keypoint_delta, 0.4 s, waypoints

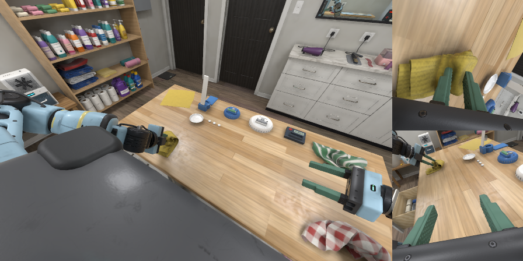R 330 375 179, -70 34 63, 68 2 74, 68. L -150 499 415, 21 74 64, 23 -67 70, 19. Base. Head 32 47. Camera 1392, 0 73 68, 100 0 0

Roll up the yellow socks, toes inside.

R501501500499499500498499500 L501480502495514490491515476 B500500500 E503504
